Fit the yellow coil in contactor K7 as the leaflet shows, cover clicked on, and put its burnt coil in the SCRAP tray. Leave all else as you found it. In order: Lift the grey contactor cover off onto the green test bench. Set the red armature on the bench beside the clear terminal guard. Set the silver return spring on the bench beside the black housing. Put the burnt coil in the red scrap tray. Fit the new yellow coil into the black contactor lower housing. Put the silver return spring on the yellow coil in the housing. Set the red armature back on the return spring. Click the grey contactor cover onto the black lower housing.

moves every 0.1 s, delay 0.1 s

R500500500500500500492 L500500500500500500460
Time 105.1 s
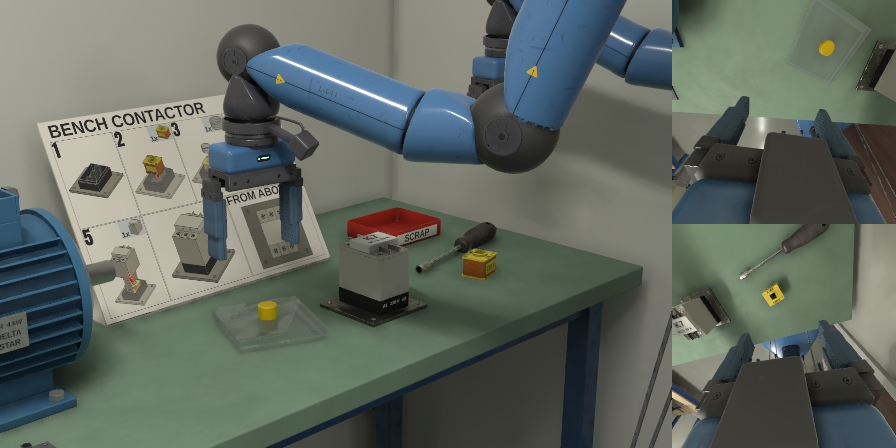C516 R558586647500600500581500559094e623551606 L470599563500600500581500559094e542556532

R499503494 L506501501500500500460
R497507486500501500500 L515502503500501500460
R494513475500502500500 L528505506500502500460
R492519465 L539507509500502500500
R490522459500501500500 L546508510
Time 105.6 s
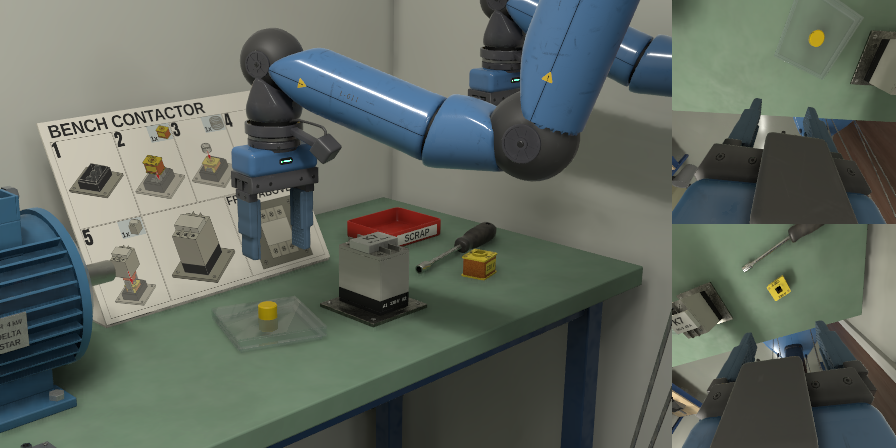C516 R556592637500600500582500558086e624553601 L481602566500600500582500557050e551558530

R490523457500502500500 L547509511500502500500
R490523458 L547509511
R489524458500502501500 L547509511
R490521462 L542509510501502499500
R492517469499501500500 L535507508
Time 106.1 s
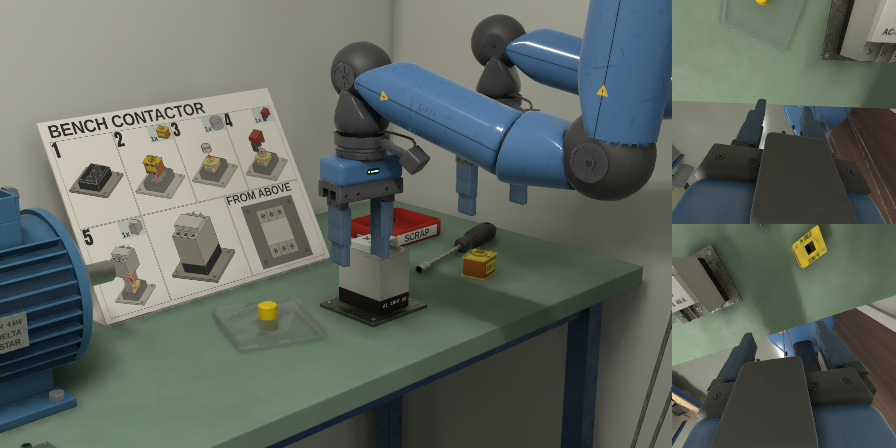C516 R550605614500600501584500555086e626555592 L507607572500600500584500555050e568561522

R495511480499501500500 L523504505500501500500
R498504492 L509502502
hold
hold
hold
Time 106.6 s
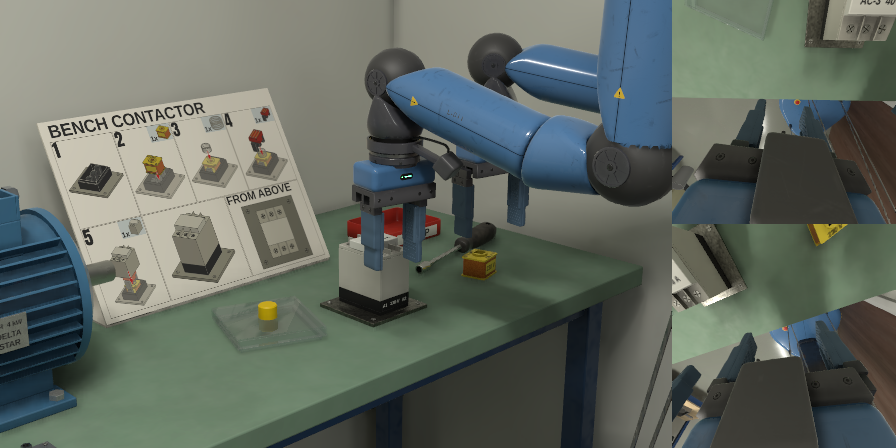C516 R549608609500600500584500554086e626555591 L513608573500600500584500554050e571561520

hold
L500499500
B504501503
B511504509
B519506515
B525508519
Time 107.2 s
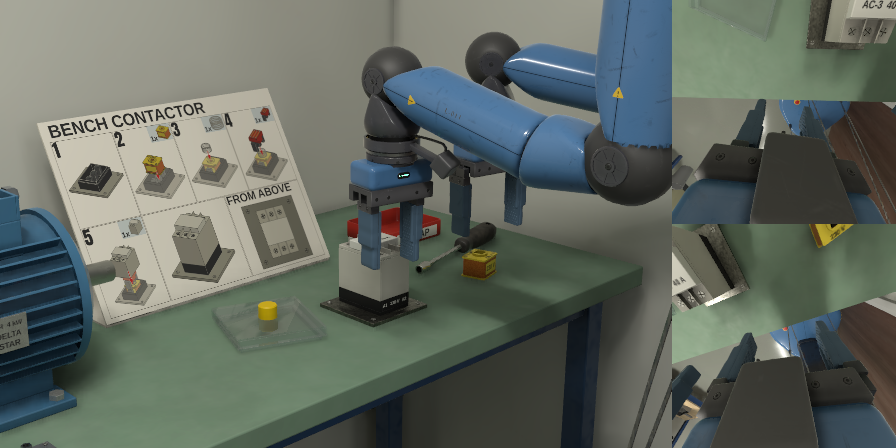C516 R546607609500600500583500556086e621555593 L510607572499600500583501556050e568561521

B530509522
B533511525
B534511526
B532511526
B529510524
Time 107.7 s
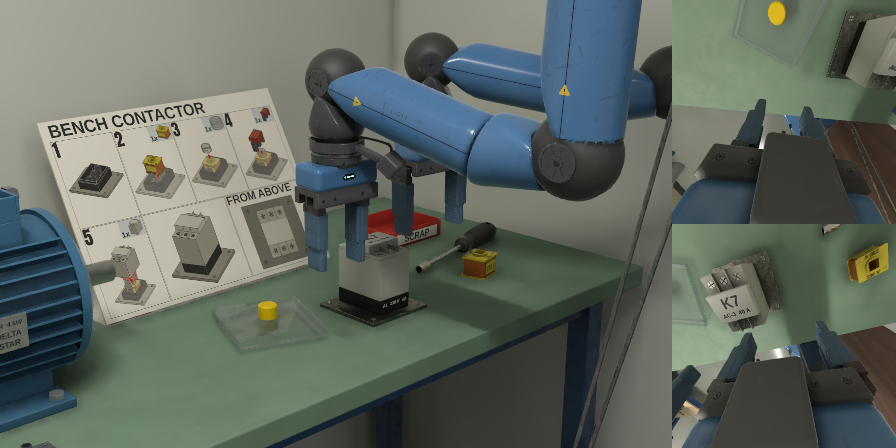C516 R523608612500600500578500563086e600555603 L491608573500600500578500563050e554561526

B526508521
B521506516
B514505511
L502499500 B507503506
hold
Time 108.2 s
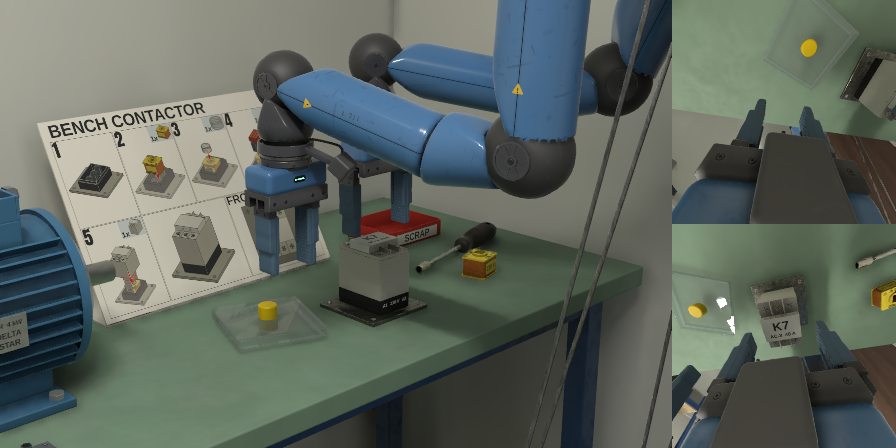C516 R508608612500600500573500568086e588555607 L479608571500600500573500568050e546561528

hold
hold
hold
hold
R498502501
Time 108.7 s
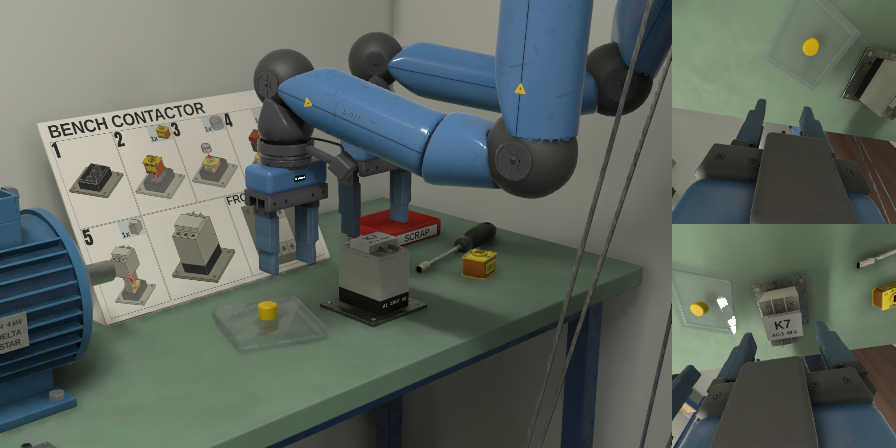C516 R509608612500600500573500568086e588555607 L480608570500600500573500568050e546561528

R499507501
R499512500
R500518500
R501522500
R501525500
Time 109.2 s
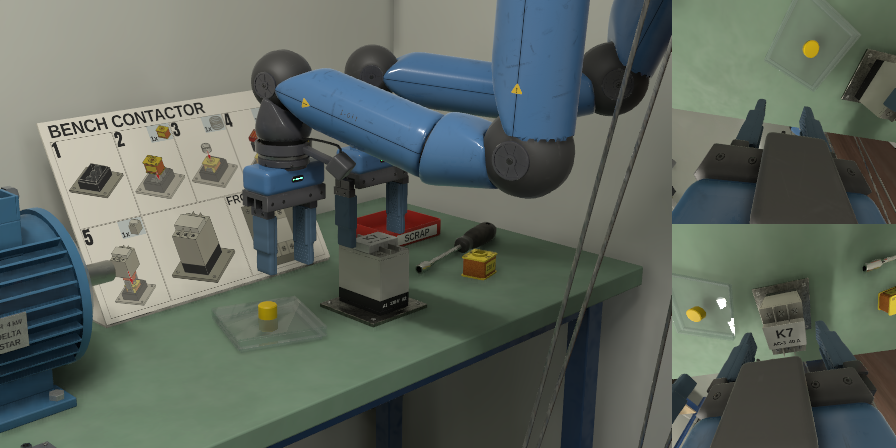C516 R508614612500600500573500568086e587555607 L479608570500600500573500568050e546561528

R500524500
R499520500
R500516500500500500464
R500511500
R500506500
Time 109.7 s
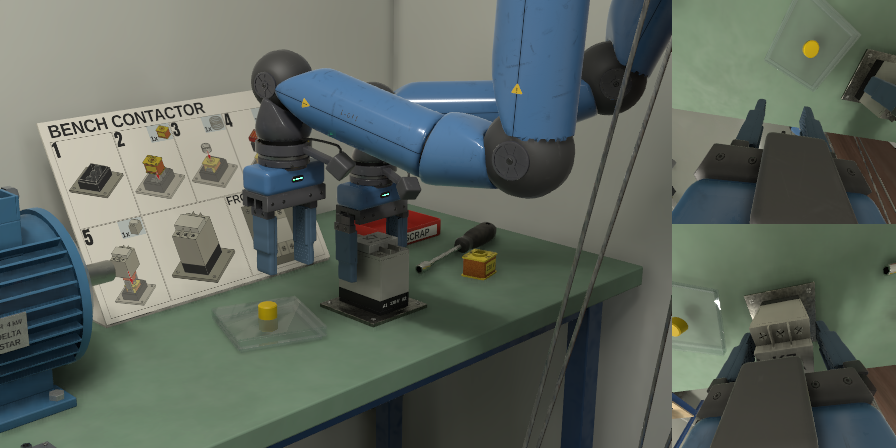C516 R508626612501600500573500568086e586554608 L479608570500600500573500568050e546561528

hold
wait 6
R500499499
hold
hold
R500496499
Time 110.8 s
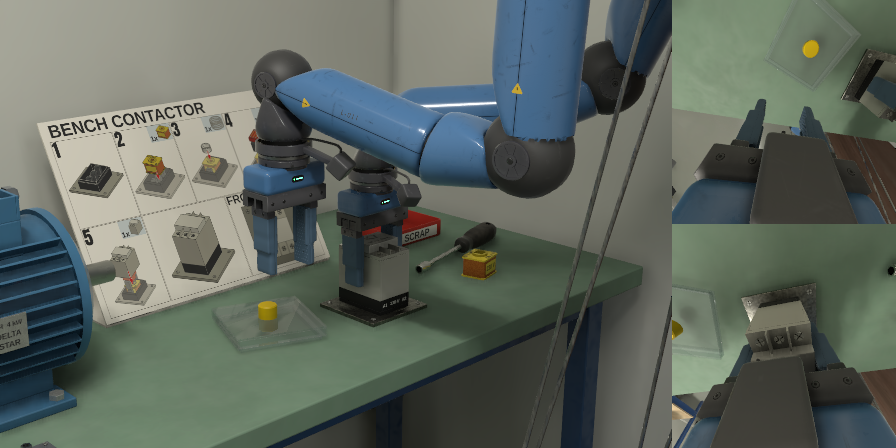C516 R508627612501600500573500568062e586555608 L479608571500600500573500568050e546561528

R500492499
R500487499
R500480499
R502478499
R501474500
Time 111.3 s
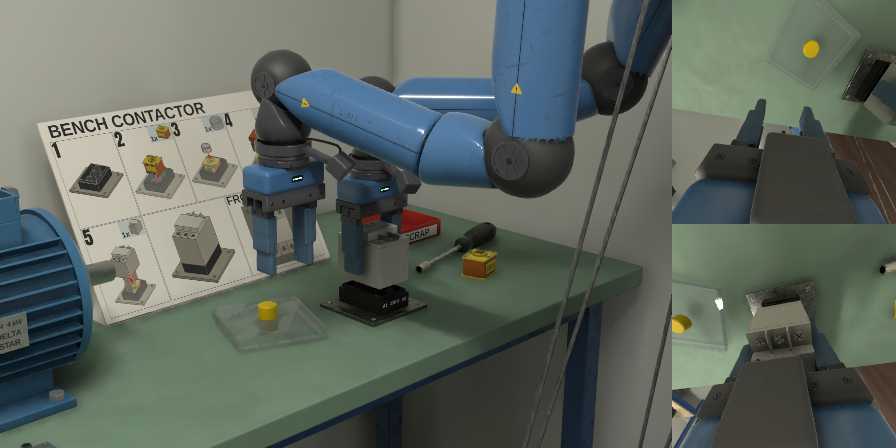C516 R508620612500600500573500568062e588555607 L479608570500600500573500568050e546561528

R500472500
R499474500
R500484500
R500494500
hold
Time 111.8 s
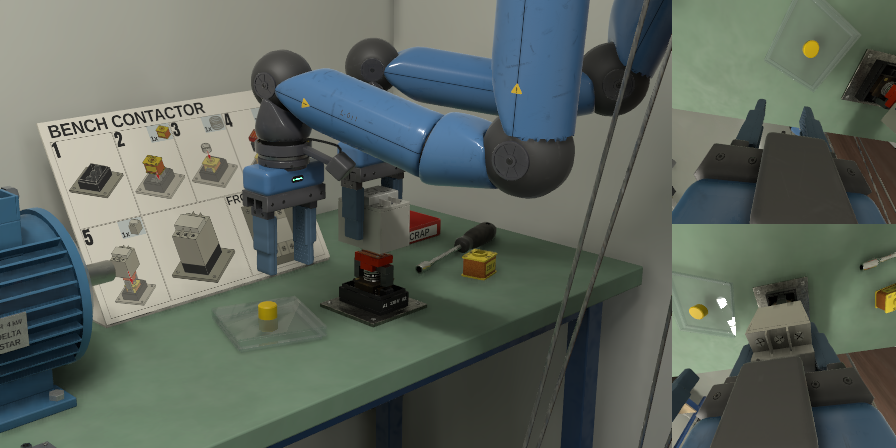C516 R508609612500600500573500568062e588555607 L479608570500600500573500568050e546561528

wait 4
R501500500
hold
hold
hold
R509500505 L507500510
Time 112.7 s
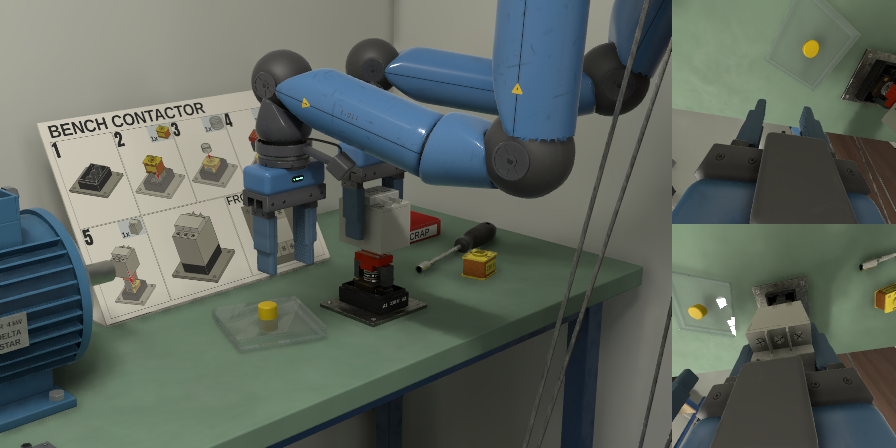C516 R508610612500600500573500568062e588555607 L479608570500600500573500568050e546561528

R521500510 L515501521
R534500515 L523502532
R543500519 L529502541
R548501522 L532502545
R548501522 L532503545
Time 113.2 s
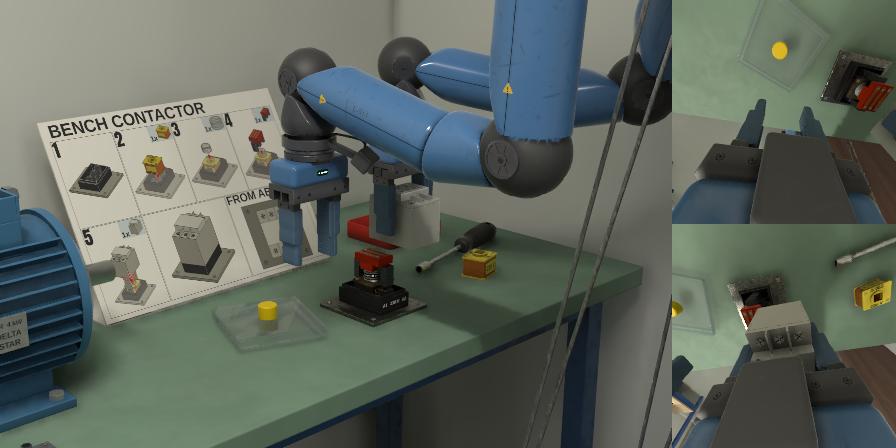C516 R524610620500600500573500568062e606560608 L490609586500600499573501568050e545561530

R547501521 L531504545
R547501521 L530505544
R548502522 L526505539
R548503522 L521506531
R547507521 L512508517
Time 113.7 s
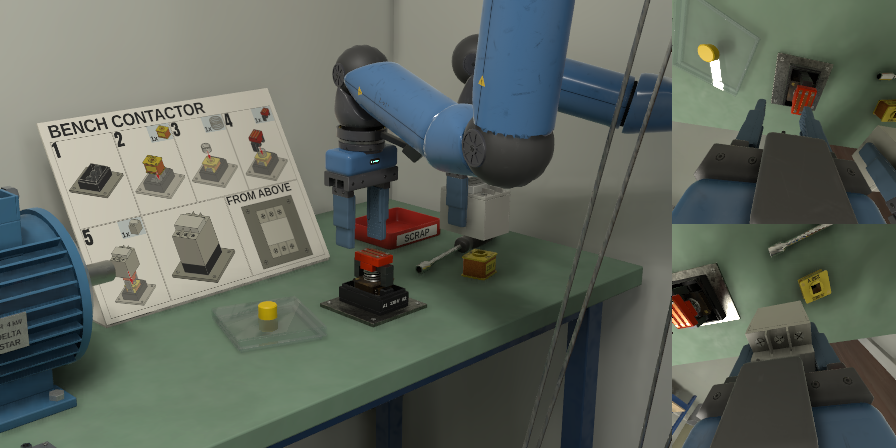C516 R551611632500600499573501568062e627561603 L506612609499600499573501568050e541561539

R545512520 L503509505
R542519519 L499506500
R537526517
R526530512
R515530508
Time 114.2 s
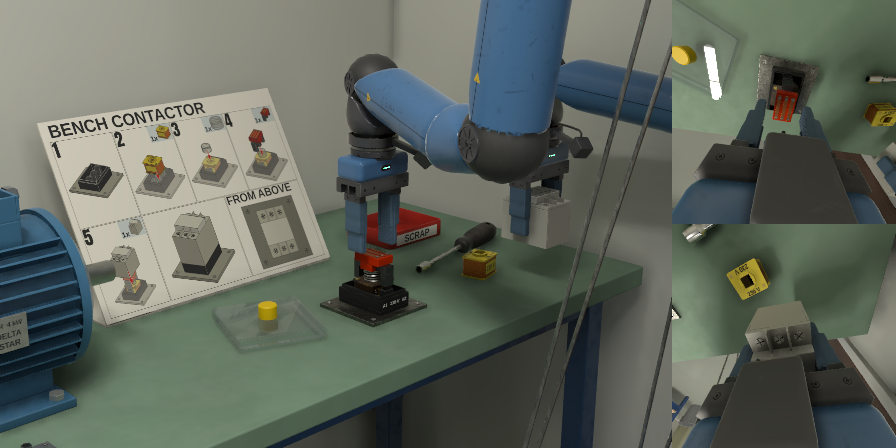C516 R574621642500600499573501568062e637559593 L508615612500600500573500568050e541560540

R507523504
R502514501
R500506500
R499501500
hold
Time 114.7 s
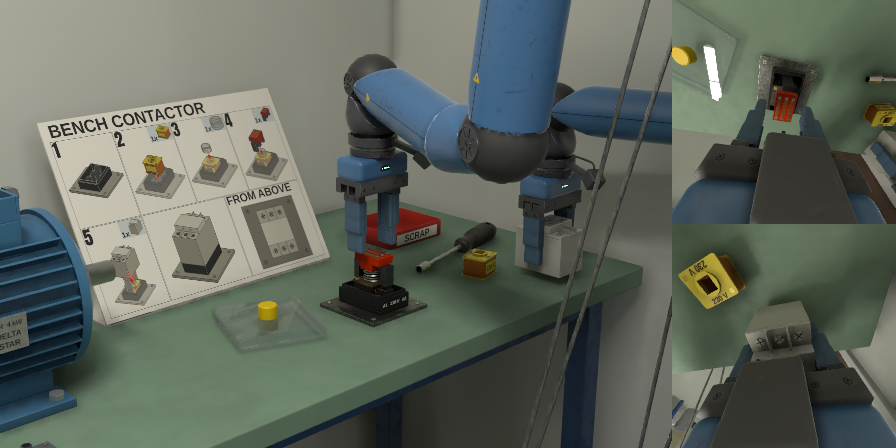C516 R577630644500600500573500568062e636559592 L508615612500600500573500568050e541560540

hold
R501505499 L502506500
R501510499500501501500 L503512500500501499500
R501509499 L502514499
R500506500500500500524 L500513499500500500474
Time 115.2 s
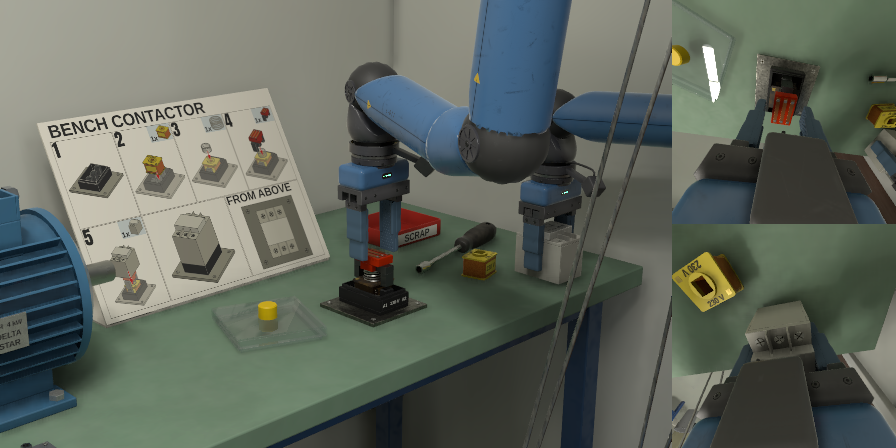C516 R577633643500600500574501567062e637559592 L508619612501600500574500567050e541561539

L500510500
L500506500
hold
hold
hold
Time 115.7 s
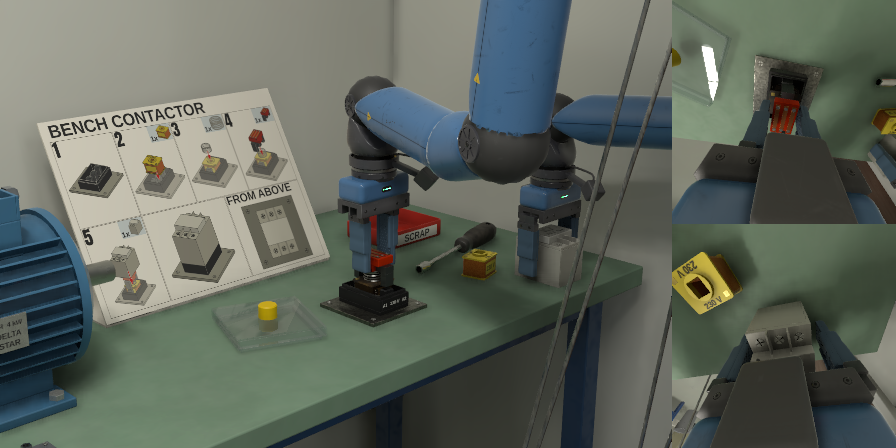C516 R577634643500600500574500568086e636559593 L508622612500600500574500568030e541561539

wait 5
L501499500
hold
hold
hold
R500493500 L500493500
R500485500 L500486500
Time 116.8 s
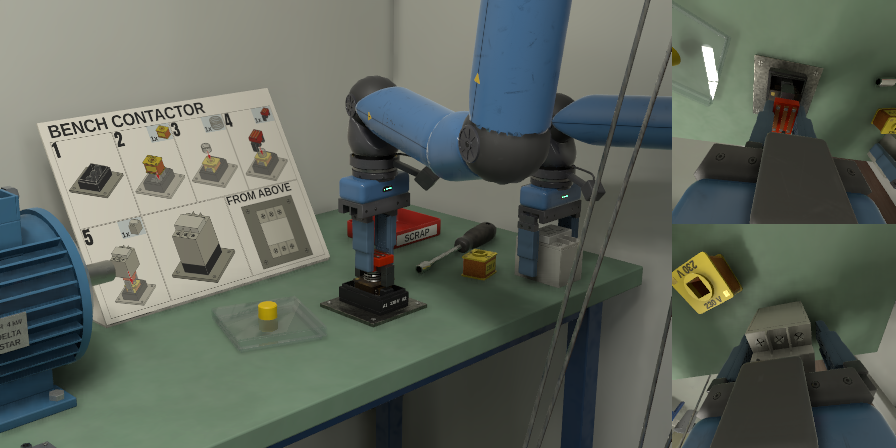C516 R577634643500600500574500568086e636559593 L509622612500600500574500568030e541561539

R501478499 L500480499
R500473499 L500476497
R500470500 L497481487
R498470499500500500460 L493489475500500500500
R486478493 L489494464
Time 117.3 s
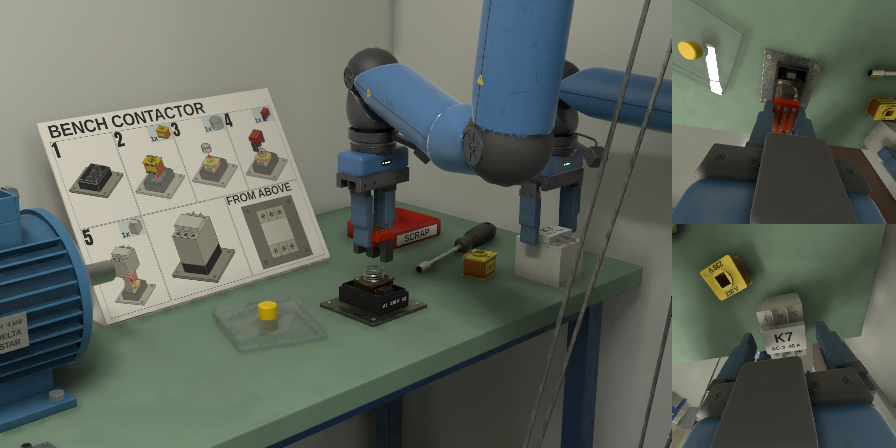C516 R576618643500600500574500568086e638559592 L507612606500600500574500567030e543561535

R472488487 L487496457
R460494482 L486499453
R453497479 L486501453
R450498478 L486506455
R450499478 L486511456
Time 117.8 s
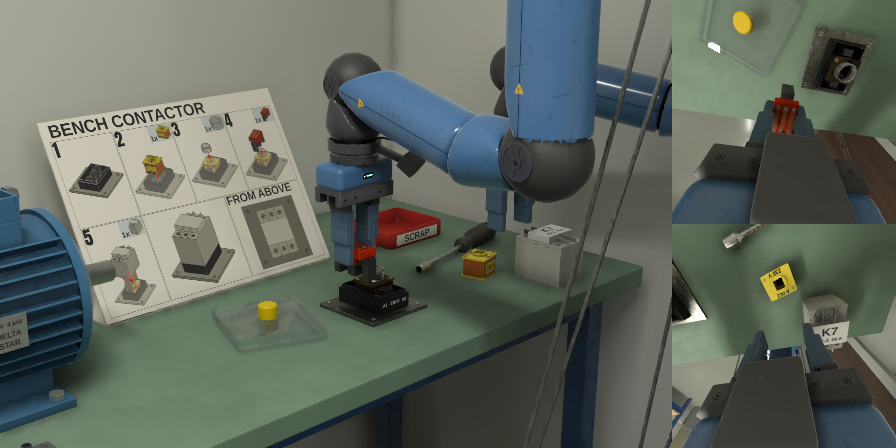C516 R555614633500600500574500568046e628561603 L500612581501600500574499568030e552561521

R450500478 L487518458
R450500478 L489524463
R450500478 L492528474
R450501478 L496527485
R450502478 L498520494
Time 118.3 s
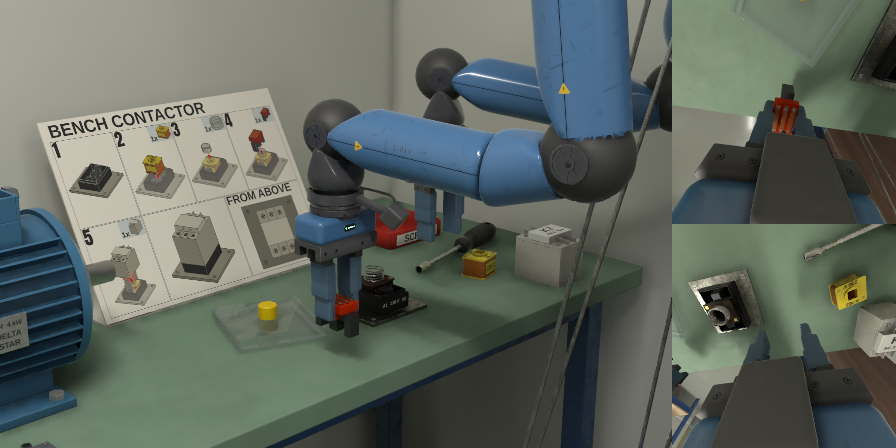C516 R527615621500600500574500568046e606560608 L495625564501600500574500568030e560560518

R452503479 L499513499
R460506482 L500506500
R470509486
R484510493500500500500
R496509498
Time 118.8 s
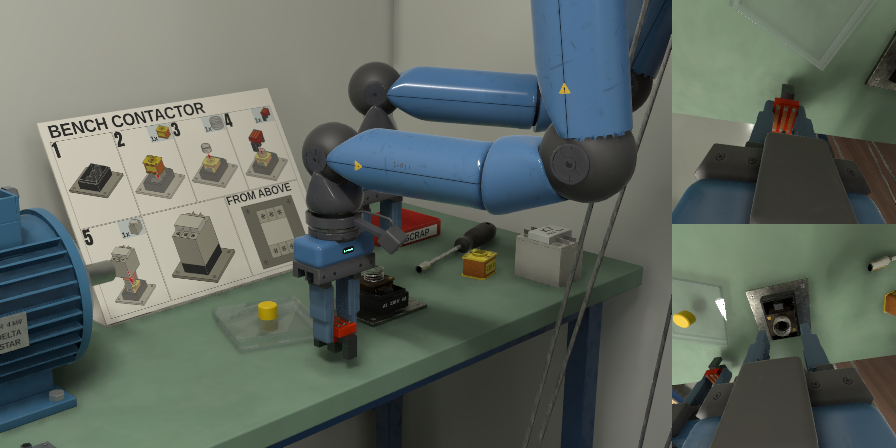C516 R508618612501600500574500568046e589555607 L494629564500600500574500567030e560560519

R501506500
hold
hold
hold
L500506500
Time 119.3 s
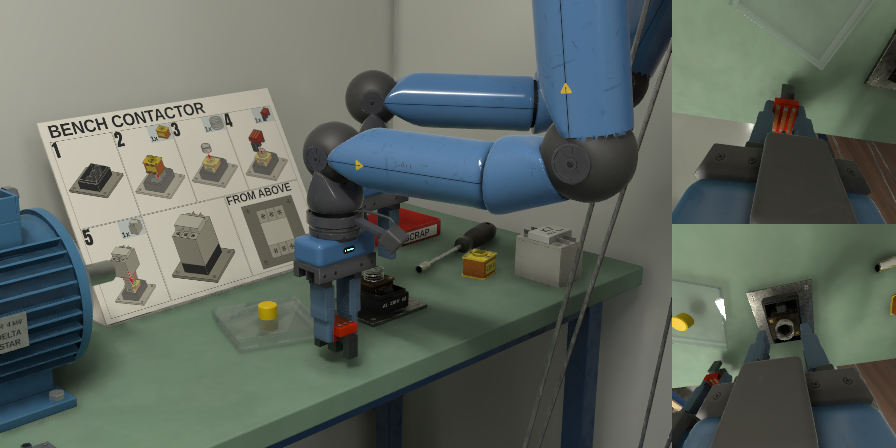C516 R508620612500600500574500568046e587555607 L495628564500600500574500568030e560560519

R500501500 L501511500500499501500
R501508500 L501508500
R501515500500499501478 L500505500500500500520
R501513500 L500502500
R501507500
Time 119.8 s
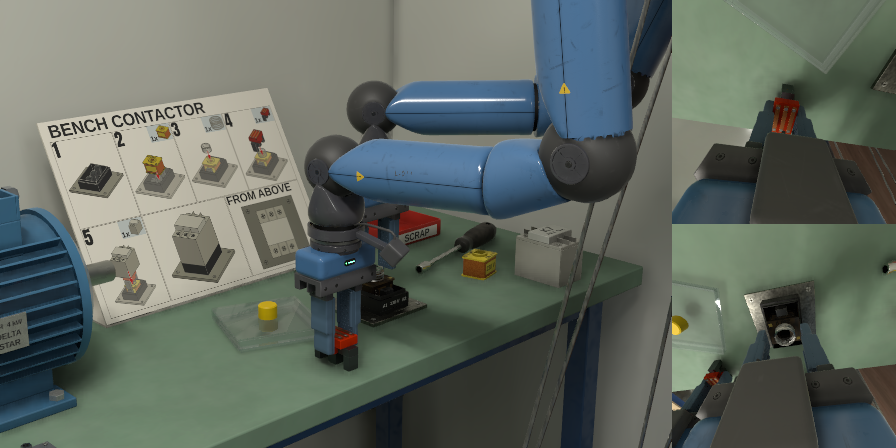C516 R508625612500600500573500568046e587555607 L495632564500600500573500568030e559560519

hold
hold
R500500500
hold
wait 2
R500496500 L500493500
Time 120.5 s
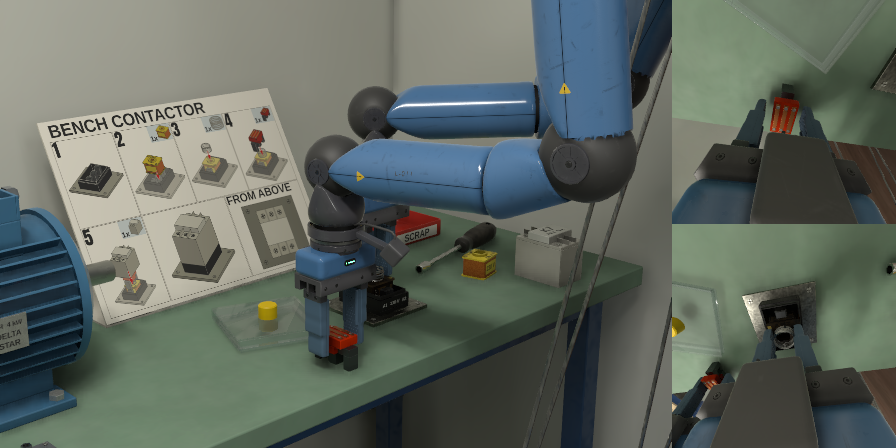C516 R508626612500600500573500568028e587555607 L495632564500600500573500568050e559560519

R500492500 L499485500
R500488500 L499482500
R502486499 L500483501
R512487495 L500490501
R523490490 L500497500
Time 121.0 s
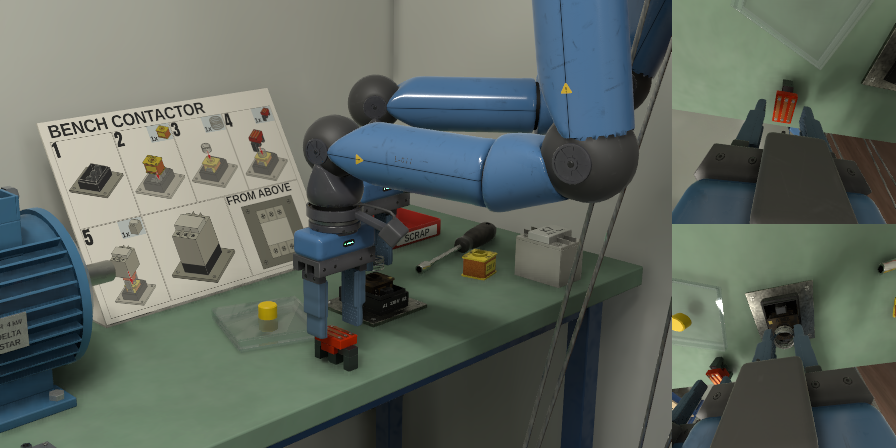C516 R509620612499600500573500568028e590556607 L494625564500600500573500568050e560560518

R535495485
R542500482
R542511482
R537521484499501499500
R526527490
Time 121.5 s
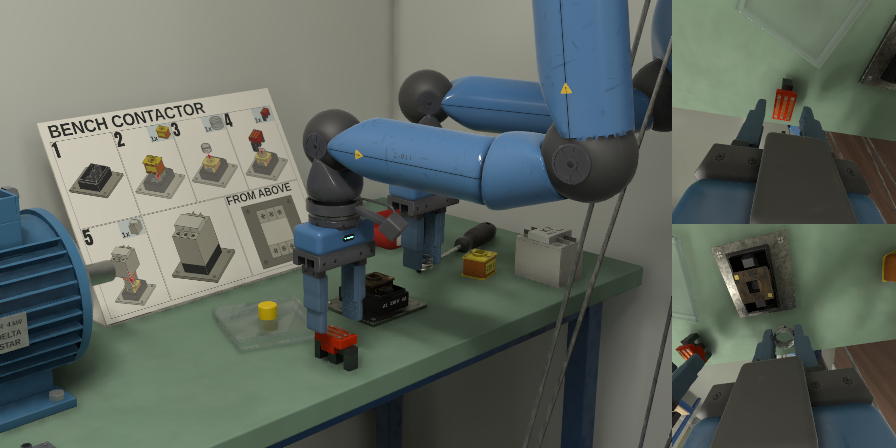C516 R529622603499600500573500568028e611561605 L494625564500600500573500568050e560560518

R514527495
R505521497
R501513499
R500506500
hold
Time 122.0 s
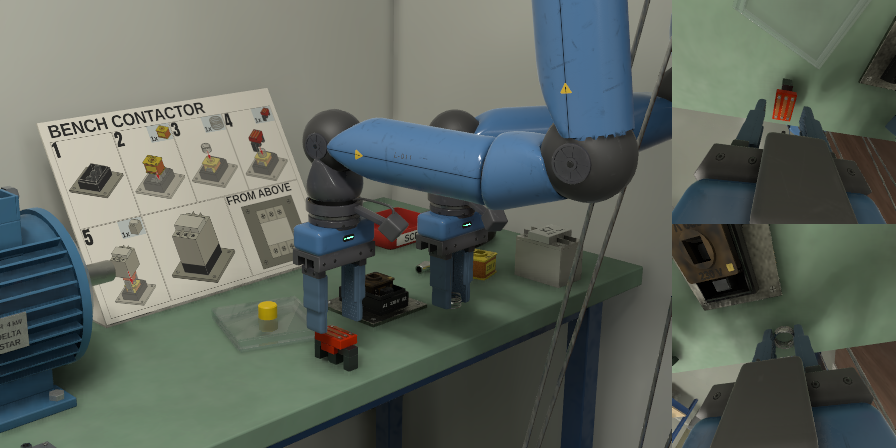C516 R535633601500600500574500568028e614561605 L494625564500600500573500568050e560560518

hold
hold
hold
R500505500501499500500
R501510500
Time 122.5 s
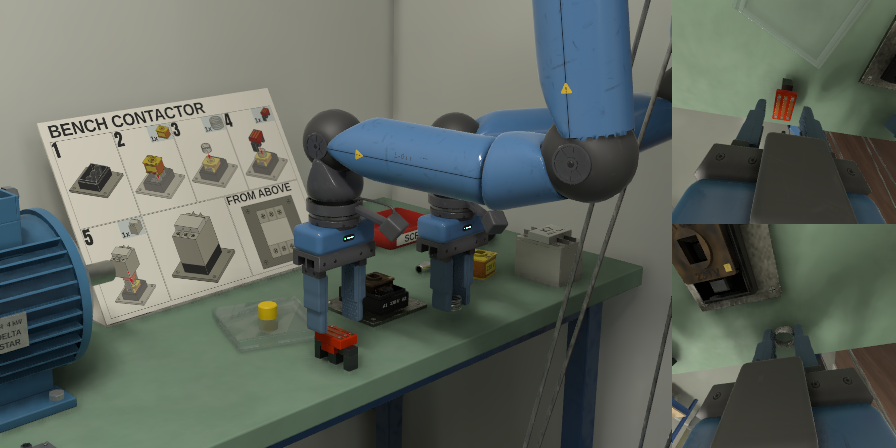C516 R535634601500600500573500568028e613561605 L494625564500600500573500568050e560560518

R501509499
R500505500500500500517
R500503500
R500501500
hold
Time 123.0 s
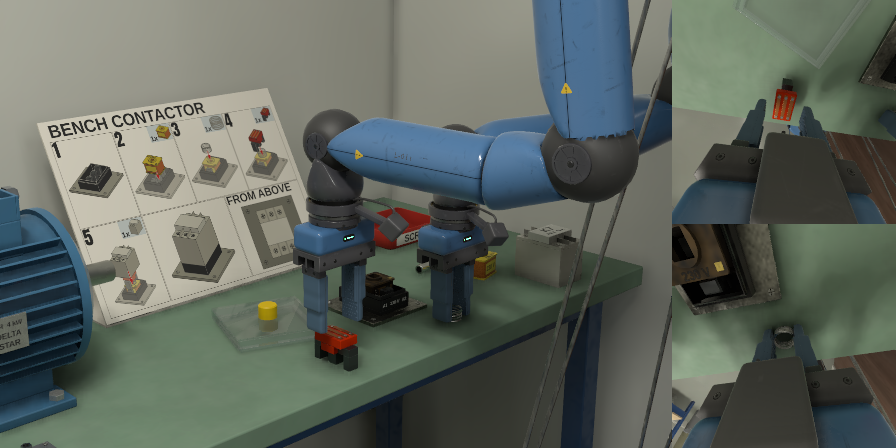C516 R535637601500600500573500568028e613561605 L494625564500600500573500568050e560560518

hold
hold
hold
hold
R500495500
R500491500
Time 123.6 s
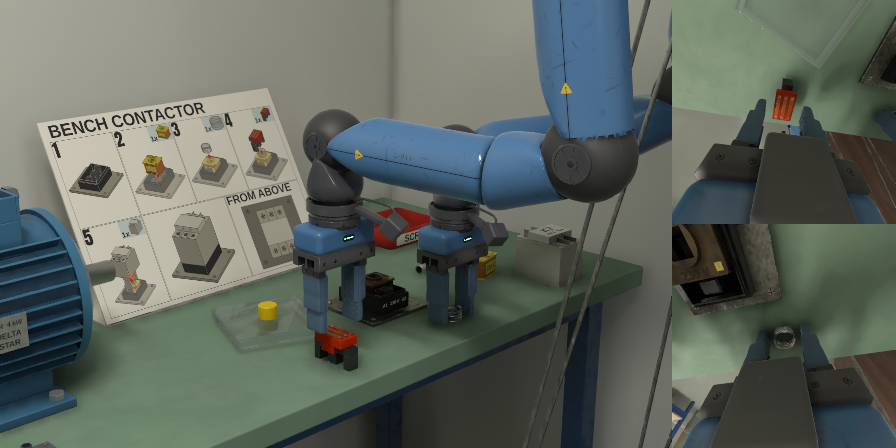C516 R535637601500600500573499568045e613561605 L494625564500600500573500568050e560560518

R500487500
R499483500501500501519
R493477503503500503500
R486474507505500504500
R475479511506500505500
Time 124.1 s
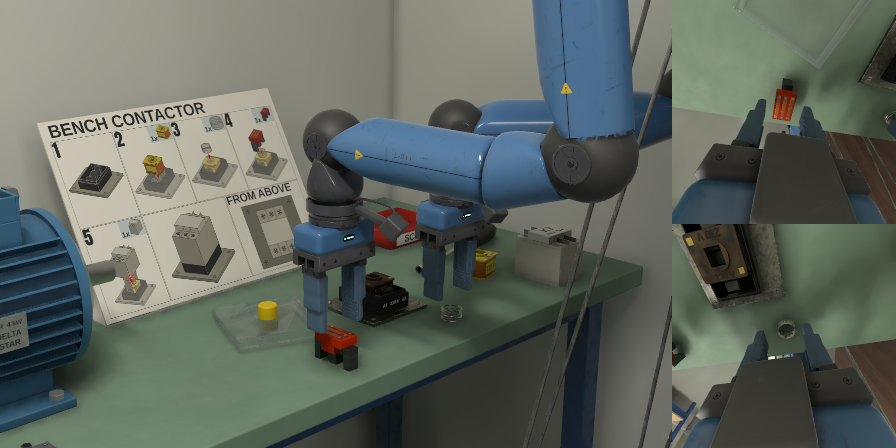C516 R532625602496600505573500568064e614561605 L494625564500600500573500568050e560560518

R465486515506500505500
R460493517506501505500
R458497518506501506500
R464499516506500506500
R473501512506500506500
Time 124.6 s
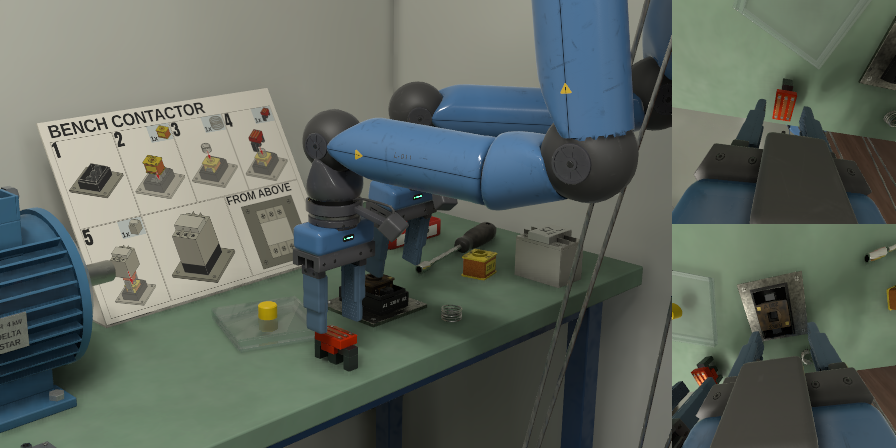C516 R513622610487598515574500568064e602559605 L494625564500600500573500568050e560560518

R486511506
R496519502501500501476
R500515500
R500507500
R500503500
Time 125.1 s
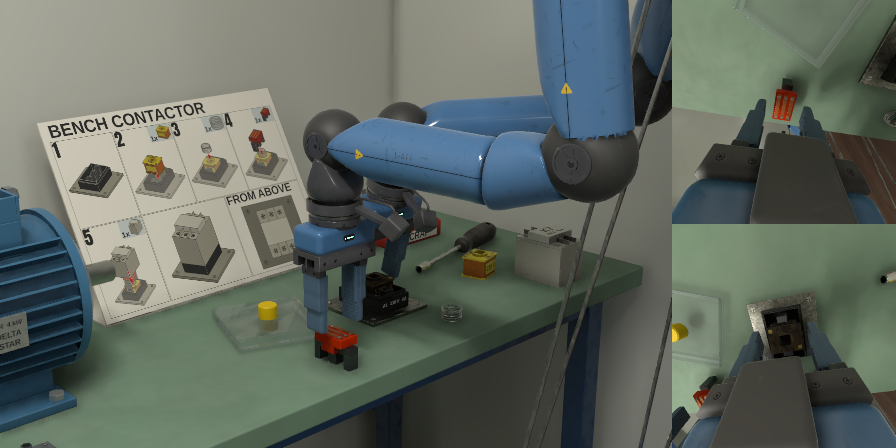C516 R507628613483597519574500568064e596558605 L494625564500600500573500568050e560560518

hold
hold
hold
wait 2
R500492500
R500485500
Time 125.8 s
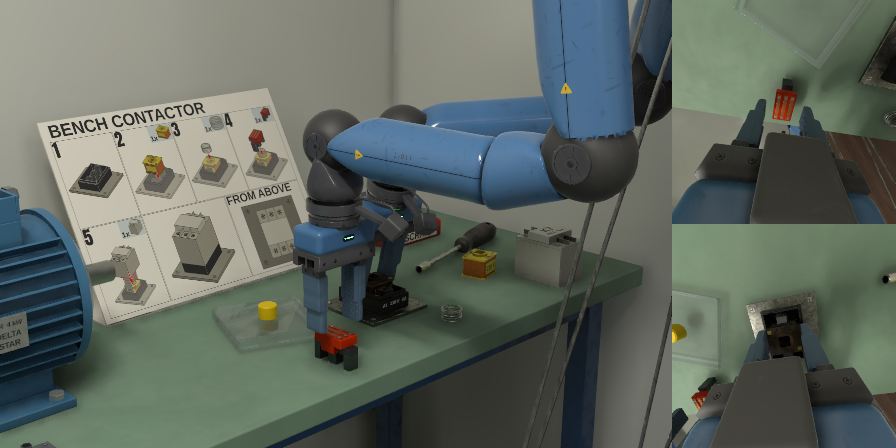C516 R507628613483597519574500568046e596558605 L494625564500600500573500568050e560560518

R500478500
R501474502
R503480514
R506488528
R508494541
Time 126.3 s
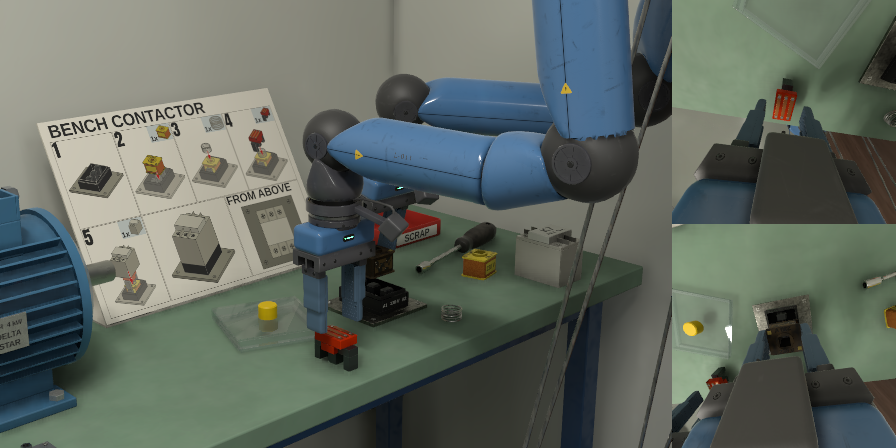C516 R508618615483597519574500568046e598558605 L494625564500600500573500568050e560560518

R510497549
R511498552
R511498551
R511499551
R510499551
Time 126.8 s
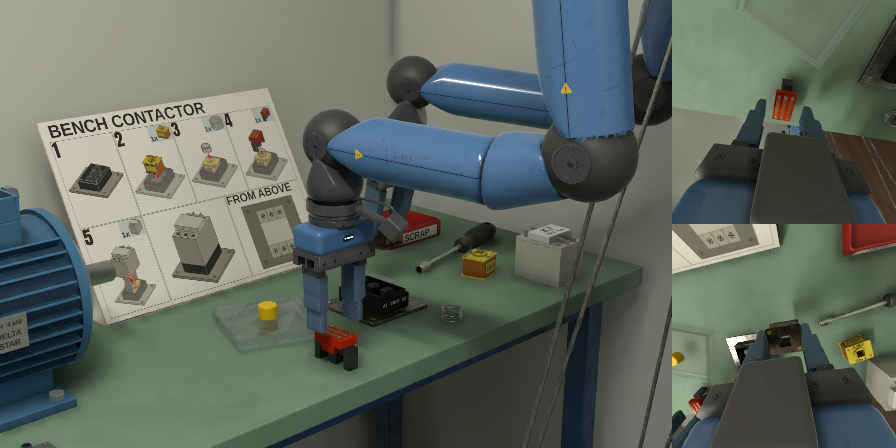C516 R514616644483597518574500568046e601559612 L494625564500600500573500568050e560560518

R510499551
R510500551
R511501551
R511500551
R511501551
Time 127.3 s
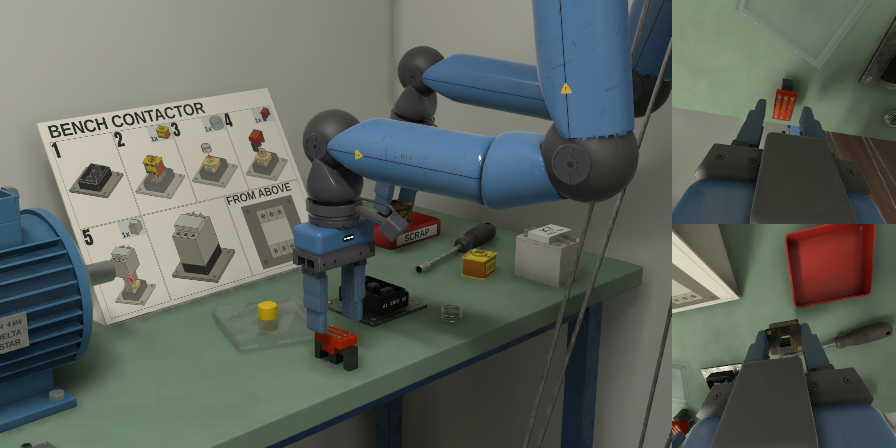C516 R519616673483597518574500568046e597557621 L494625564500600500573500568050e560560518

R510503549
R508507540
R506509530
R504510516
R502509504
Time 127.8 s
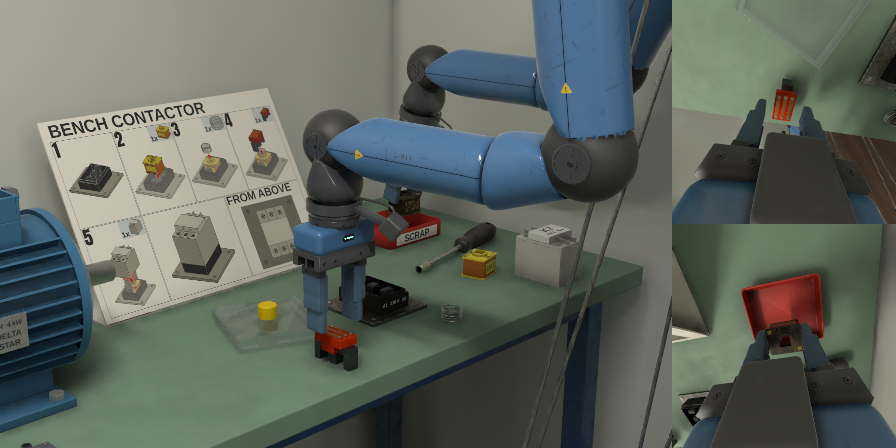C516 R524620695483597519574500568046e593553631 L494625564500600500573500568050e560560518

R500505499
hold
hold
hold
R498506499
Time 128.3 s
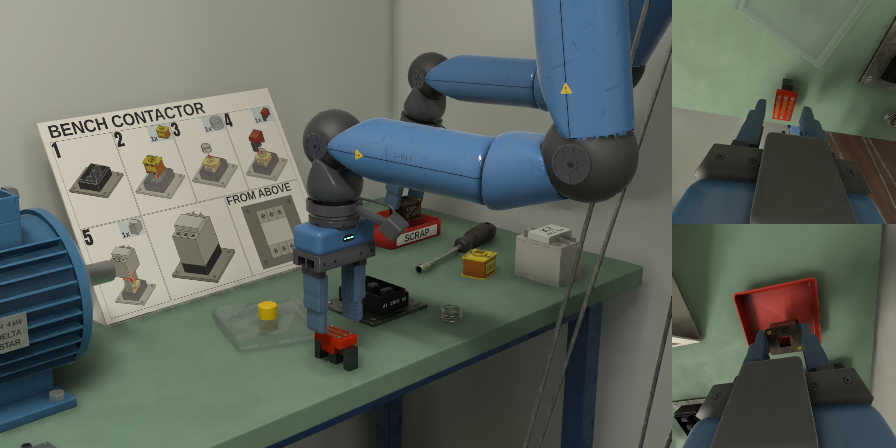C516 R524622695483597519574500568046e593553631 L494625564500600500573500568050e560560518

R497513498
R498516499
R500515499
R500510500
R500506500500499500518
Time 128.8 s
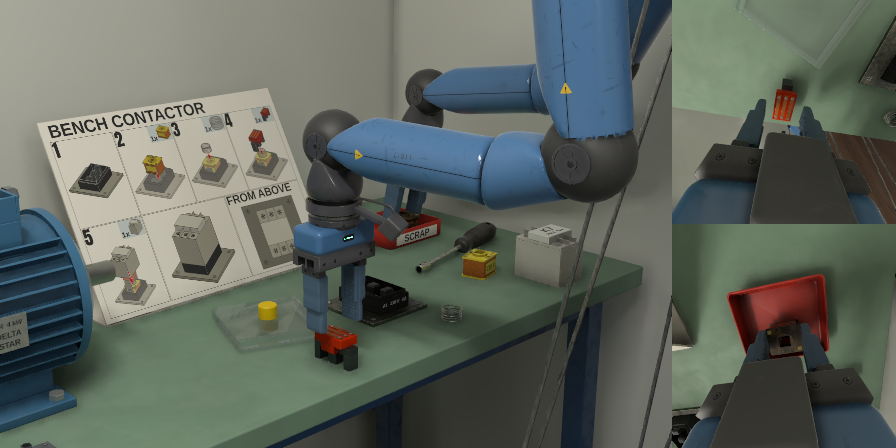C516 R523630695483597519574500568046e591552633 L494625564500600500573500568050e560560518

hold
hold
hold
hold
hold
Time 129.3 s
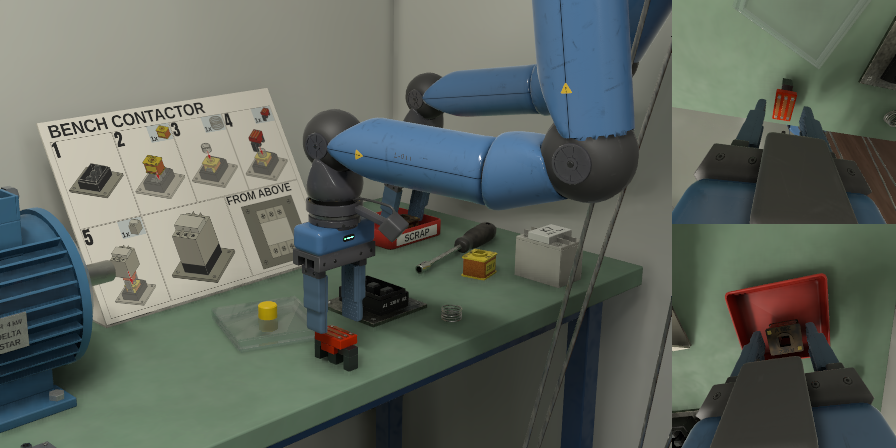C516 R523630695483597519573500568064e591552633 L494625564500600500573500568050e560560518

hold
hold
R500490500
R501480498
R505475491499498498500
R511474482497496496500
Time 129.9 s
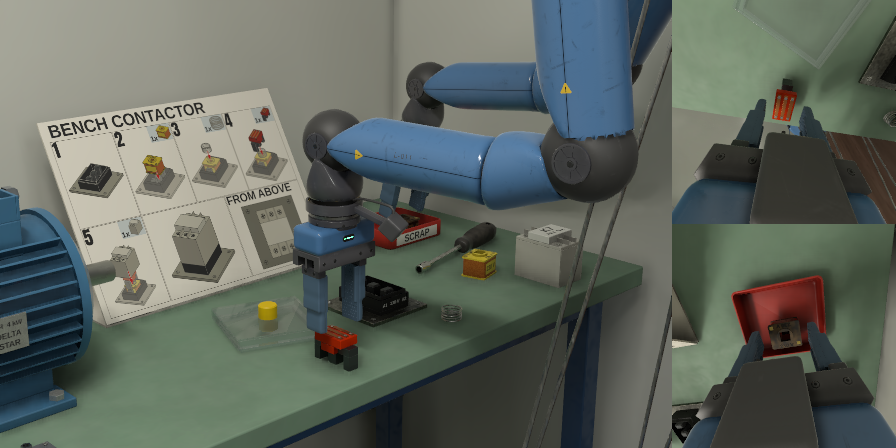C516 R524623693484597518572499569064e593553630 L494625564500600500573500568050e560560518

R516478472496495496500
R521484463496495496500
R524491458496495495500
R525496456496495495500
R525500456496495496500
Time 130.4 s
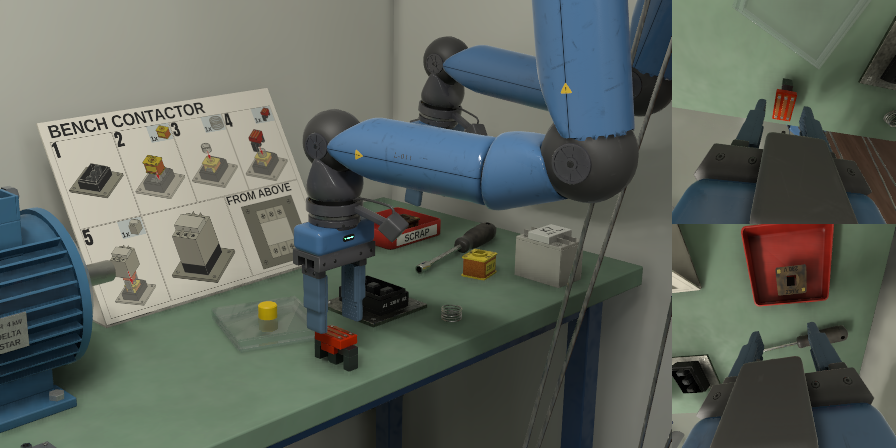C516 R535615673490599510565499576064e604559619 L494625564500600500573500568050e560560518

R525501457496495496500
R524502458496495495500
R523502459496495495500
R521503464495495495500
R516505472496496496500
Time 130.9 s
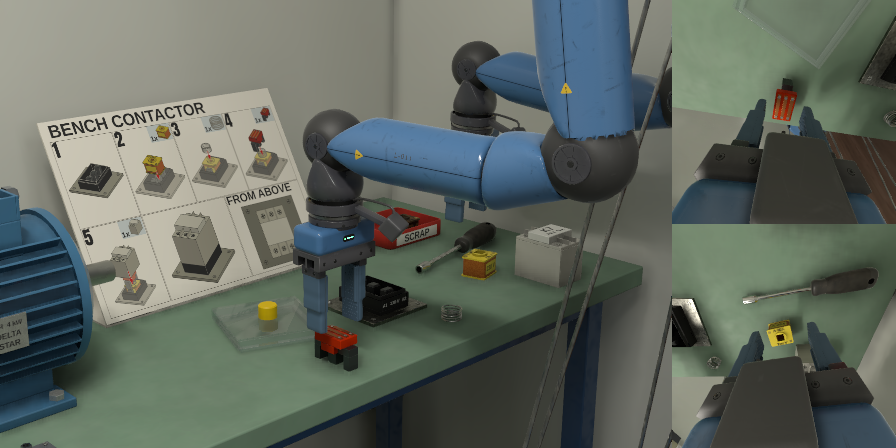C516 R548616651498600502557499582064e617561608 L494625564500600500573500568050e560560518

R509510485498497498500
R503515495499499499500
R500516500
R499516501
R500513501
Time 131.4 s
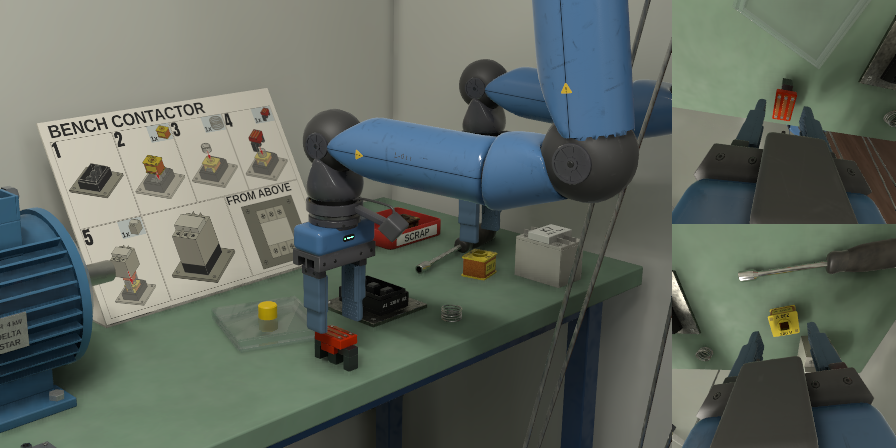C516 R551624647500600500556500583064e619561607 L494625564500600500573500568050e560560518

R500509500
hold
R500501500
R500500500
hold
R500501500
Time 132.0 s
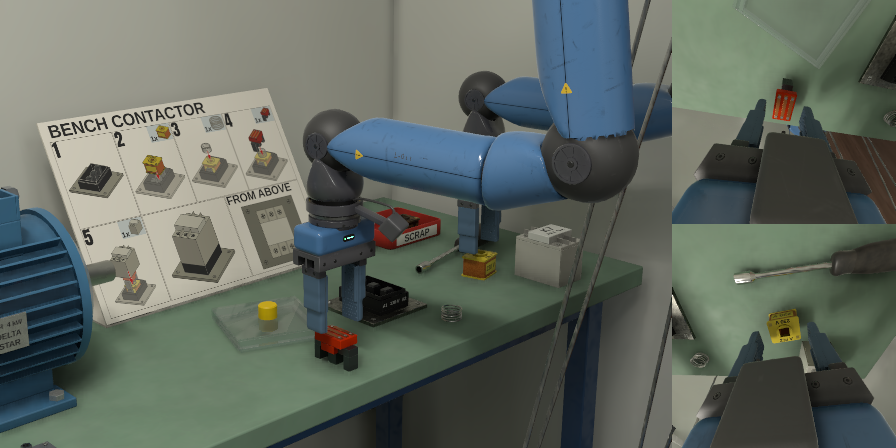C516 R551626647500600500556500583064e619561607 L494625564500600500573500568050e560560518

R501508500
R501515499499500500477
R501513499
R500507500
hold
